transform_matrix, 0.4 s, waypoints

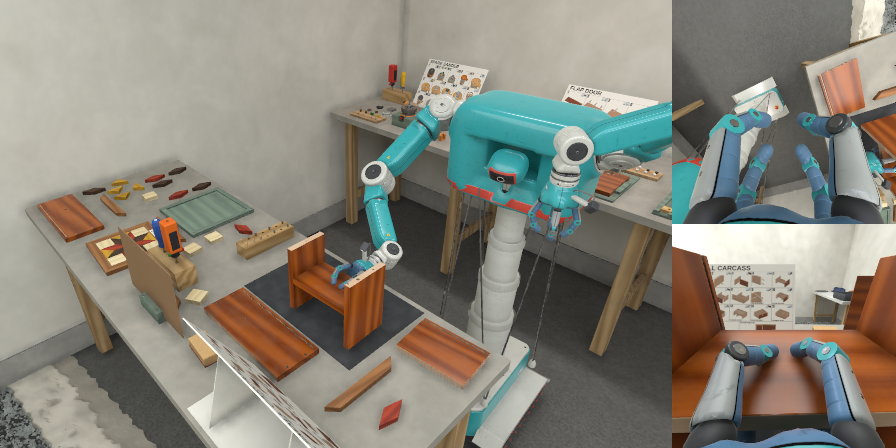R 672 -181 121, 100 -4 -1, -4 -71 -71, 22, tips 0 -17 121, 18 0 121, 0 18 122, -18 0 121. L 381 240 350, 1 0 -100, 94 35 1, 41, tips 0 28 123, 27 0 123, 0 -27 123, -27 0 123. Base. Camera 1425 530 967, -62 -59 -52, -68 73 -2
right matrix: -0.022 -0.038 0.999 0.672 -0.705 -0.708 -0.042 -0.181 0.709 -0.705 -0.011 0.121; gripper: 0.022; thumb: 0.000 -0.017 0.121; index: 0.018 0.000 0.121; middle: 0.000 0.018 0.122; ring: -0.018 0.000 0.121
left matrix: -0.351 0.937 0.006 0.381 0.937 0.351 -0.001 0.240 -0.004 0.005 -1.000 0.350; gripper: 0.041; thumb: 0.000 0.028 0.123; index: 0.027 0.000 0.123; middle: 0.000 -0.027 0.123; ring: -0.027 0.000 0.123
base: 0.000 0.000 0.000

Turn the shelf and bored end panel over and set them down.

right matrix: -0.012 -0.054 0.998 0.672 -0.702 -0.710 -0.047 -0.179 0.712 -0.702 -0.030 0.115; gripper: 0.007; thumb: 0.000 0.011 0.101; index: -0.021 0.000 0.084; middle: 0.000 -0.022 0.084; ring: 0.021 0.001 0.084
left matrix: -0.351 0.937 0.007 0.380 0.937 0.351 -0.002 0.240 -0.004 0.006 -1.000 0.350; thumb: 0.000 0.027 0.123; index: 0.028 0.000 0.123
